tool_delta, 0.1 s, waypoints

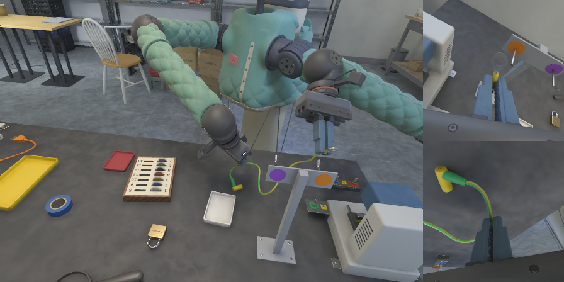R 112 499 588, 40 87 30, -59 -1 81, 3. L 253 307 410, -11 58 -81, -98 -22 -2, 6. Camera 560, 2 58 81, 100 -4 0

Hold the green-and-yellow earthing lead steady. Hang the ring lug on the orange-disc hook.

R501500500500500500497 L498506503500498499494
